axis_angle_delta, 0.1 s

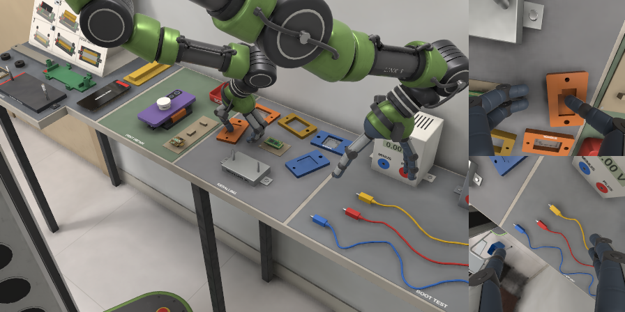R 580 -238 133, -14 1 -99, 93 -34 -14, 126, tips 0 -75 146, 12 74 147, -12 74 147. L 472 146 8, 1 0 -100, -47 88 0, 49, tips 0 34 131, 12 -33 132, -12 -33 132. Base. Camera 52 -788 807, 30 70 -65, 89 -44 -7

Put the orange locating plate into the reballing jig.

right position: 0.0 0.0 0.0; index: 0.0 0.0 0.0
left position: 0.0 0.0 0.7; rotation: -0.95 -0.28 -0.10 0.1; gripper: 5.0; thumb: 0.0 0.1 0.0; index: 0.0 0.0 0.0; middle: 0.0 0.0 0.0
base: 0.0 0.0 0.0
